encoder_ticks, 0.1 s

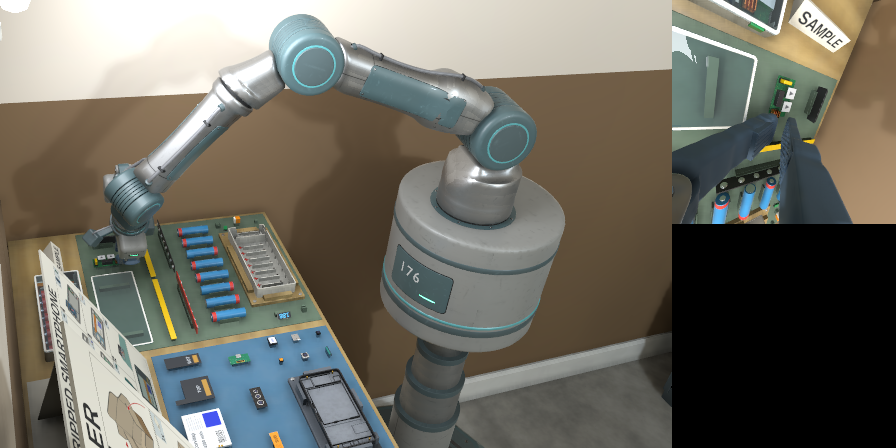R joints 27 64 75 -47 48 -150, 569 -430 36, -20 -51 -84, -32 -77 55, 10. Torso joints 284. Base. Camera 1198 658 958, -63 -55 -55, -71 69 13
2359,2772,2903,1514,2595,337,10,284,0,0,2048

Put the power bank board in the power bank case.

2359,2740,2912,1529,2611,315,10,284,0,0,2048
